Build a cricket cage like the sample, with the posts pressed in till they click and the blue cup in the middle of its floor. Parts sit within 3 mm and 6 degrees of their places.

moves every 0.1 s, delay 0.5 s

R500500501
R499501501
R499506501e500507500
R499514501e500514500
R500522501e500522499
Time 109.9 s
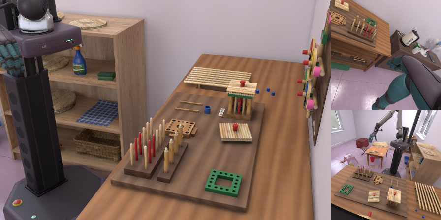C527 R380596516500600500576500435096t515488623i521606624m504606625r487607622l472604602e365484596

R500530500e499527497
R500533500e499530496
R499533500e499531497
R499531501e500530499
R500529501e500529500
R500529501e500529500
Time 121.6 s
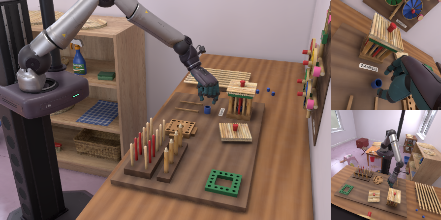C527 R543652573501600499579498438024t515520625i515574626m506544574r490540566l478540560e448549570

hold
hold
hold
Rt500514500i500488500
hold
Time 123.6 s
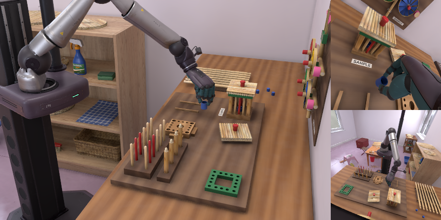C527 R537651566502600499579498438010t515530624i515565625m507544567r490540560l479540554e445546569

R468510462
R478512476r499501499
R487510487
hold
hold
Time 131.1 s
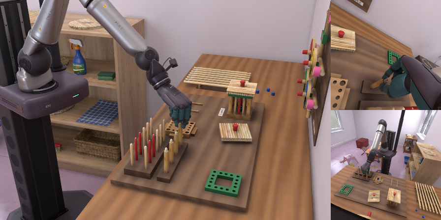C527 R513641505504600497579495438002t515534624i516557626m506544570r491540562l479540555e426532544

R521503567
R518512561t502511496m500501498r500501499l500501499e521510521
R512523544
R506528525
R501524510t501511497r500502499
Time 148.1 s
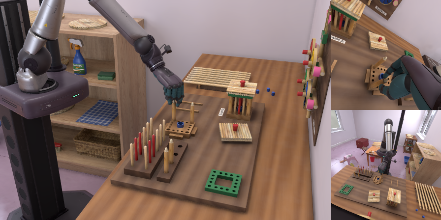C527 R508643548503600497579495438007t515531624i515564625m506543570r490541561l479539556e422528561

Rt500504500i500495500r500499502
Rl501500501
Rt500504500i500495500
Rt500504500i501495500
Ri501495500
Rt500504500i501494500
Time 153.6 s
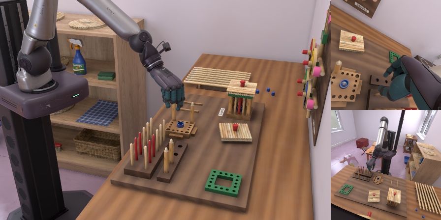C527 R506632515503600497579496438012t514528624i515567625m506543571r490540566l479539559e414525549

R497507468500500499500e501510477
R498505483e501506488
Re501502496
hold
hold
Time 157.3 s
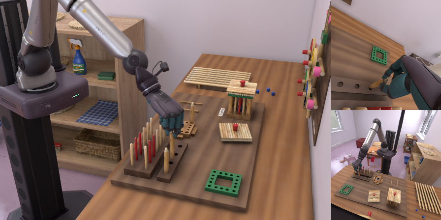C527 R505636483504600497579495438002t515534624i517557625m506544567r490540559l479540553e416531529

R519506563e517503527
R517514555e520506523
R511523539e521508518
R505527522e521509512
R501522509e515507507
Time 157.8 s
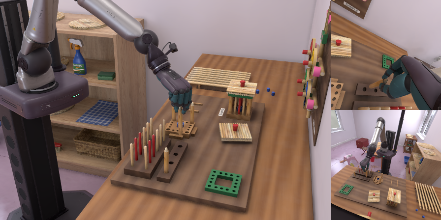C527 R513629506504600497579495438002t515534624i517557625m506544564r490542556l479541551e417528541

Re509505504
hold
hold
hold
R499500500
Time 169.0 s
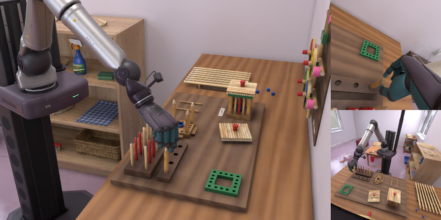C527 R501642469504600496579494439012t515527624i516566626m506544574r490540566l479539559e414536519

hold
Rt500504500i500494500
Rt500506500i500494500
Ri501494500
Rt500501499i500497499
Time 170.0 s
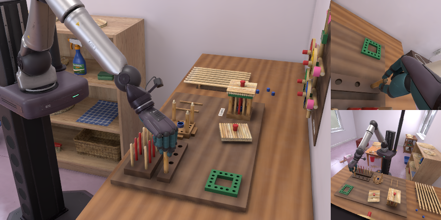C527 R501645469504600496579494439003t515533625i516558627m506544574r490540566l479539559e417537519

R499452506i502489496m500500497r500500497
R499440514m500500497r500500497l500500498
R500438528m500500497r500501497l500500498
R500443543
R500456557t502511497m500500497r500501498l500501498
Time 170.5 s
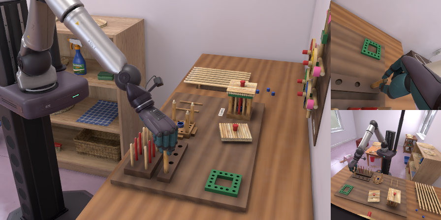C527 R501643469504600496579494439002t515533624i516557625m506544570r490540562l479539556e416537519

R501469568
R501482574
R501491576m500501498r500501499l500501499
R501498576
R501503576
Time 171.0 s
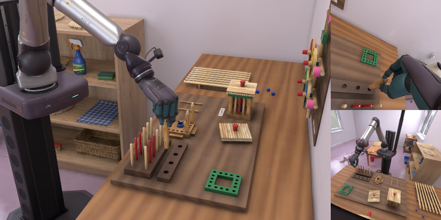C527 R501622477505600496579494438002t515533624i517557625m506544566r490541558l479540553e405530524

R501510575501500500500r499501499
R500519572
R500534560e518503510
R499547545e528507504
R499552528
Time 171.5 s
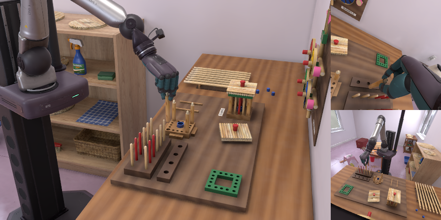C527 R502617506504600496579494438003t515533624i517557625m506545563r490542557l478541551e402523541

R499547514
R499532506
hold
hold
hold
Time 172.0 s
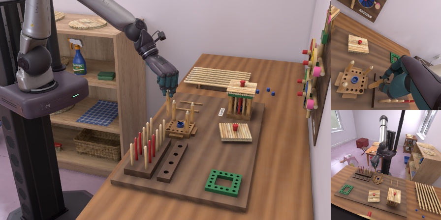C527 R503628529504600496579495438003t515533624i517557625m506545563r490543556l478542551e406523548

hold
hold
hold
hold
R498499499
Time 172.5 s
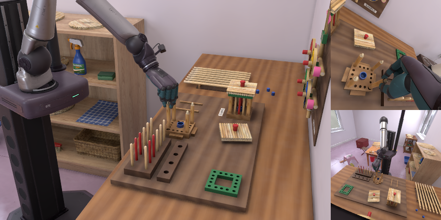C527 R503638532504600497579495438003t515533624i517557625m506545563r490543556l478542551e414525548

hold
hold
R499502498499500501500
R499504498498500502500
R499505498t503512496i501489496
R499504499
R499504499
R499506500
Rt500511497
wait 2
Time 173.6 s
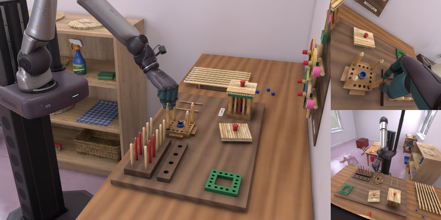C527 R503639531503600496579495439003t516533624i517557625m506545563r490543556l478542551e415526548

hold
R498503500
R498506500
R498508500
R499507500
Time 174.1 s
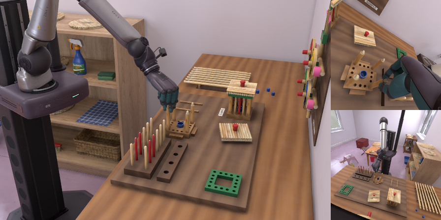C527 R503641531502600495579495439003t517533624i516557625m506545563r490543556l478542551e417526548

hold
Rt500509497i501492497
Rt500503499i500497499
Rt500499500i500501500
Rt500497500i500503500
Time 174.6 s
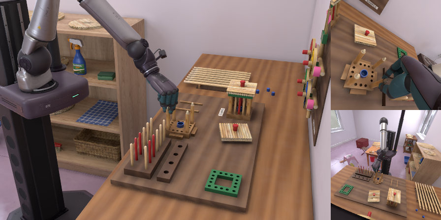C527 R503643531502600495579495439003t517533624i516557625m506545563r490543556l478542551e418527548

Rt500496500i499504500
hold
Rt500499500i500504500m500500502r500498502l500499502
Ri500503500m500499506r500498506l500499503
Rt499502500i500501500m500499504r500500505l501497504
R498493501m500499506r500500503l501499505
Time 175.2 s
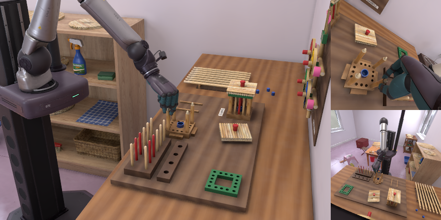C527 R503644531502600495579495439005t516532624i516558626m506545563r490543556l478542551e419527548

R498487501t499501500m500501504r500500502
R498487501m500501504r500500502l500501503
Rm500500502r500500502l500500502
Rm500500502r500500502
Rr500500502
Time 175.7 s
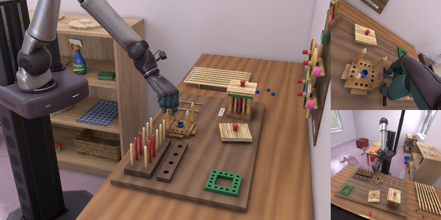C527 R503644531502600495579495439010t516529624i515564626m507544567r490541561l478540554e419527548

Rm500500502
Rt500504500i500495500m500499502r500499501
hold
Rt500504500i501494500
Rt500504500i501494500
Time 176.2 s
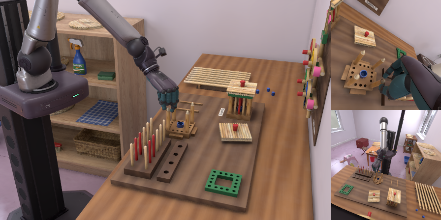C527 R503641531502600495579495439008t515530624i515563626m507544572r490541564l478539559e416526548

Rt500504500i501494500
Rt500501500i500497500
Rt500504499i501495498m500500499
Rt500507497i501493496m500500497r500501498l501500498
Rt501508497i501493497r500500497
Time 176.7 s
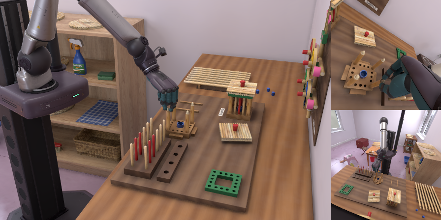C527 R503641531502600495579495439001t515535624i516557626m507544575r490540566l478539559e416526548

R498504500t501511497i501490497m500500497r500500497l501500497
R498508500i502489497m500500497r500500497
R498513500t501512497i502487496m500500497r500500497l501500498
R498517500m500500497r500500497l501501498
R498517500
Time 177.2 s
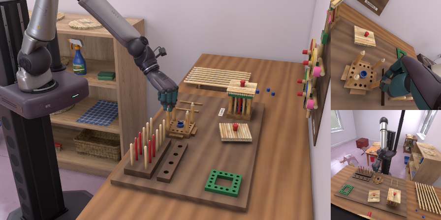C527 R503641531502600495579495439000t515536624i516555625m507544574r490540565l478539559e416526548

R497515501m500500497r500501497l500500498
R497510500501500502500
R497505500m500500497r500501498l500500498
R498500500
R498496500m500501498r500501498l500501499
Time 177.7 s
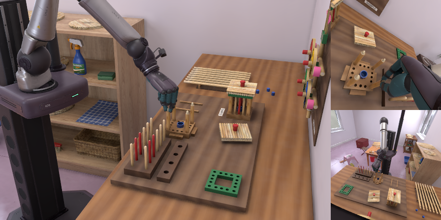C527 R503641531504600495579494439000t514537624i516554626m507544568r490540560l479540554e418527548

R498495500
R498494500
R498494500m500500499r499502499l500501499
hold
hold
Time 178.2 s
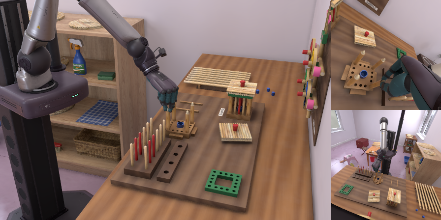C527 R503641531502600495579495438000t514537624i516555626m507544564r490541557l479540552e417527548

hold
hold
hold
R499501500
R499502500
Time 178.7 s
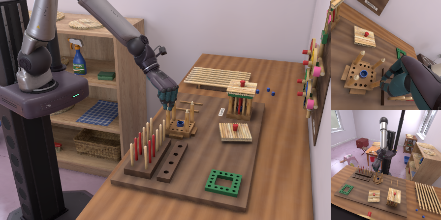C527 R503640531502600495579496438000t515537625i516554626m507545563r490543556l478542551e416526548

R499503500
R499503500t501509497i502491497
Rt500503499i500497499
Rt500499500i500501500
R498500500t500497500i499503500
Rt500495500i499504500
Rt500495500i499507499m500499505r500498504l501498504
Rt501499500m500499504l500499503
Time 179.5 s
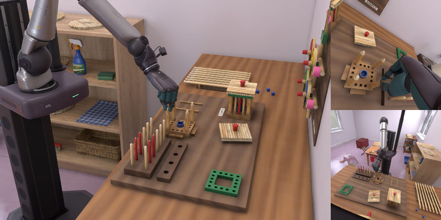C527 R503640531502600495579496439000t515537625i516554626m507545563r489543556l478542551e416526548

Ri500503500m499499507r500498507l501498506
R499498500i500499500r500500504l500499503
R499492500m500500505r500500504l500500503
R499485500i500499500m500500502l501500502
R498478500m500500502r500500502l501500502
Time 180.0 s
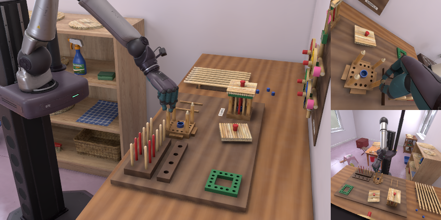C527 R503641531502600495579496439005t514532625i516559626m507544564r490543557l478541552e417526548

R498476500m500500502
R499481500r500499501l500500501
R499488500r500499501
hold
hold
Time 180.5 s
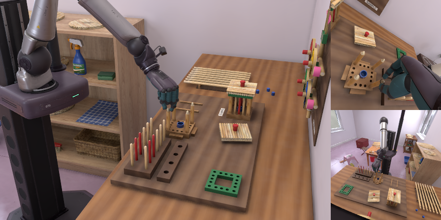C527 R503639531502600495579496438005t515532625i515561626m506543572r490541564l478539558e415526548

R498499500
hold
hold
hold
Rt500499500i500502500m500500501
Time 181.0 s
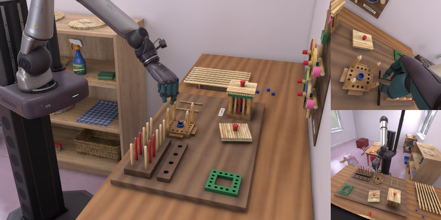C527 R503633531502600495579496439005t515532625i516562626m506543574r490540566l478539559e411524549

Rt499490502i500513502m499499510r500500503l501499501
Rt499474502i502528502m498512532r499502527l502497513
Rt500464499i502534499m497542546r497528551l499509538
Rt501467496i504527497m498555537r497556549l494540546
Ri504517496m500543516r499555526l492567525
Ri503508498m501523501r500537505l495550505
Rm500512499r501518498l499525494
Rr500509498l500508496
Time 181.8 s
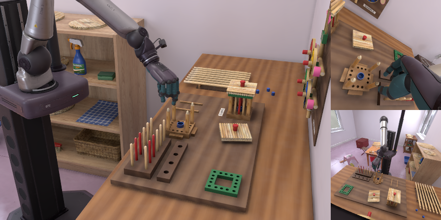C527 R503633531502600495579496438024t514521627i516576628m506543589r489538574l479537563e411524549

hold
hold
R500499497
R507502485500498500500
R515504470500496500500
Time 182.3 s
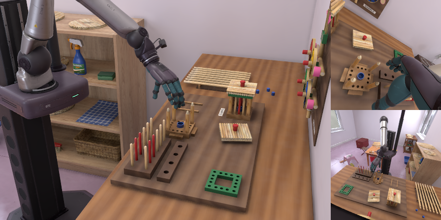C527 R503633532502600495579496439096t515489623i521606624m504603625r488603623l472600605e411524549

R524508453501494500500
R531509442501493500500
R534510436501492500500e523525451
R536510433501492500500e521530443
R535511432501492500500e517535437
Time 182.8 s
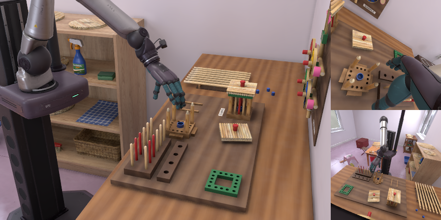C527 R504633530502600495579496439096t515488623i521606624m504606625r488607621l472603603e412524548

R535510431501492500500
R535511432501492500500
R536511432501491500500
R536511432501491500500
R536512432501491500500
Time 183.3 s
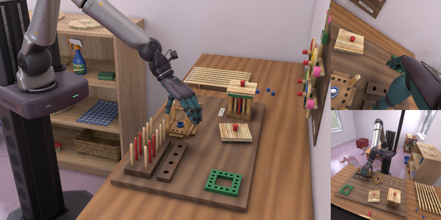C527 R516637508501600497585498447096t515488623i521606624m504606625r488607621l472603603e420531534

R535515432501492499500
R533518435501492499500
R526524447500493500500
R517526461500495500500
R509521478
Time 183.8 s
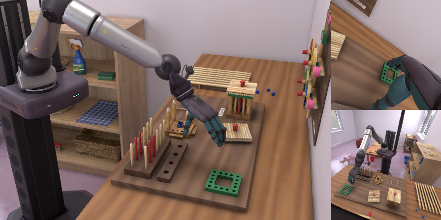C527 R531642482500600499590500457096t515488623i521606624m504606625r488607621l472603603e425549509

R504512489
hold
hold
hold
hold
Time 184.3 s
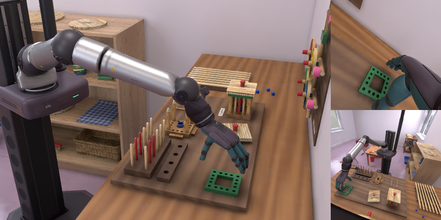C527 R541650461499600500594501466096t515488623i521606624m504606625r488607621l472603603e433575496

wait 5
R499511501e500511496
R499522501e502515496
R498532501
R499532501
R499523501
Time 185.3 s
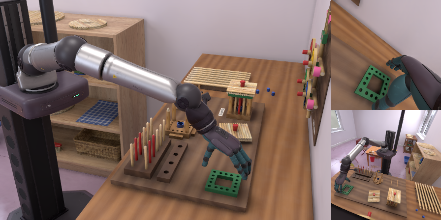C527 R542652459500600500594500466096t515488623i521606624m504606625r488607621l472603603e434579495

R499514501
hold
hold
hold
Rt500510502i500492502m500494501r500494500l500496502
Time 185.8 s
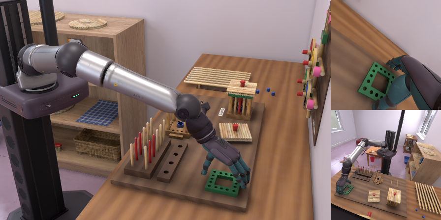C527 R542661459500600500594500466096t515488623i521606624m504606625r488607621l472603603e435583494

Ri500491502r500489500
Rt500508501m500494500r500495500l500496502
Rt500502501i500501500m500496500r500495500l500498501
Rm500496500r500501500
Rt500506501i500498500m501500500r500499500l499499500
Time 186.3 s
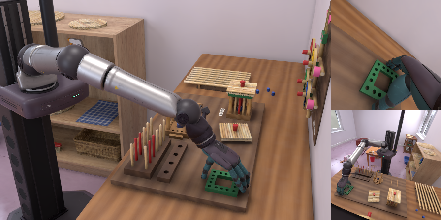C527 R542664459500600500594500466096t515489623i521605624m504606625r488606621l472603603e435585494

Rt499511501i500495501m500499500r500499500
Rt499515501i500494501m500498500
R499497500m500496500r500497501
R498486500t500513501i500493501
R498472501
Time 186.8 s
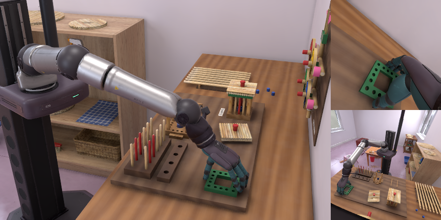C527 R542664459500600500594500466090t516494624i521601626m504599625r488599621l473596607e435585494

R497453505500499500500i500494501r500498500
R495440511
R491435521
R487436532e480452510
R482446545e476447514
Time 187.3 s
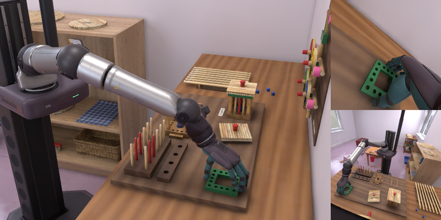C527 R542662459500600500594500466088t515497624i521599625m504600625r487599622l473592608e435585494

R478458555
R475473564
R473484568500499500500
R472493570
R471497571
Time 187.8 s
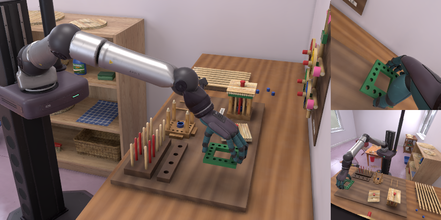C527 R540641466500600500594500467088t515497624i521599625m504600625r487600621l473592608e431571496

R471499571
R471499572e489465539
R471500571
R471500571
R472501571
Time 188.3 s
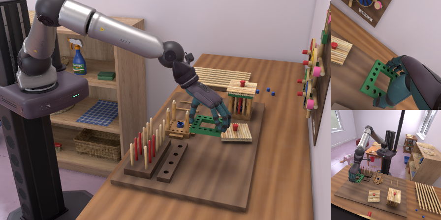C527 R531632490500600499595499468088t515497624i521599625m504600625r487600621l473592608e422550506

R473503568t499512501r500497501
R477508557501499500500
R482512543
R488511525
R493507513
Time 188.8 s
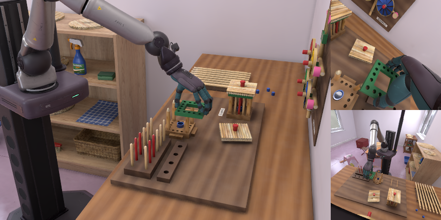C527 R521632518500600499595500468088t515497624i521599625m504600625r487600621l473592608e418536522

hold
Rr501498500
hold
hold
R499500501497500502500
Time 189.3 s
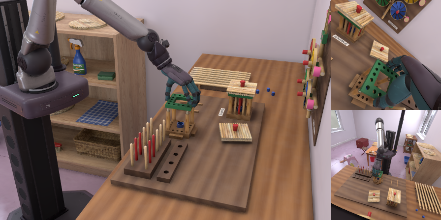C527 R514635536500600500595500468088t515497624i521599625m504600625r487599622l473592608e417529536

R499501501495500503500
R499502501
R499503500
R499504500
R499505500
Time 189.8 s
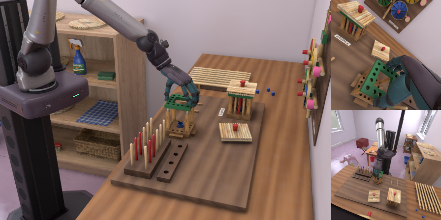C527 R514636537500600500595500469088t515497624i521599625m504600625r488600621l473592608e417529536

R499506500
R498506500
R498506500
R498505500t501512502i500493502r500498500
R499504500
